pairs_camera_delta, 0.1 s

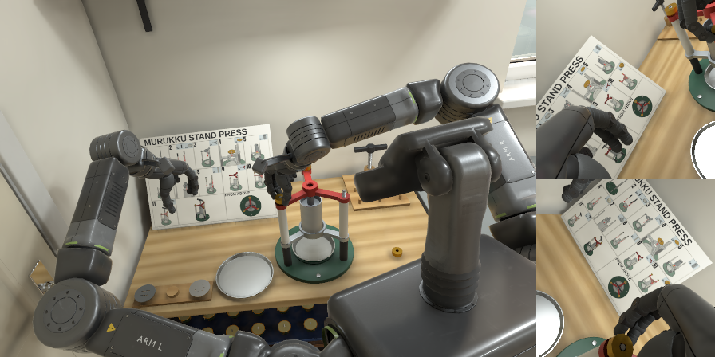R 32 45 881, 11 82 57, -51 -44 74, 20, tips 15 30 124, 24 65 125, 7 64 124, -10 42 57, -22 41 51. L -207 49 880, 11 81 58, -47 55 -69, 59, tips 15 -10 124, 24 -84 125, 7 -84 125, -10 -41 66, -21 -39 60. Base. Camera 794, -11 -81 -58

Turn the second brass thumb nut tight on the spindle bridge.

R: position x=-2 y=-1 z=+0 rotation rx=+3.7 ry=+23.4 rz=+16.7 grip=-15 thumb thumb_x=+1 thumb_y=+9 thumb_z=-2 index index_x=-1 index_y=-5 index_z=-1 middle middle_x=+0 middle_y=-4 middle_z=-1 ring ring_x=-1 ring_y=+1 ring_z=-1 little little_x=+0 little_y=+0 little_z=+0 | L: position x=+0 y=+0 z=+0 rotation rx=+0.0 ry=+0.0 rz=+0.0 grip=-1 thumb thumb_x=+0 thumb_y=+0 thumb_z=+0 index index_x=+0 index_y=+0 index_z=+0 middle middle_x=+0 middle_y=+0 middle_z=+0 ring ring_x=+0 ring_y=+0 ring_z=+0 little little_x=+0 little_y=+0 little_z=+0 | base forward=+0 left=+0 turn_left=+0.0
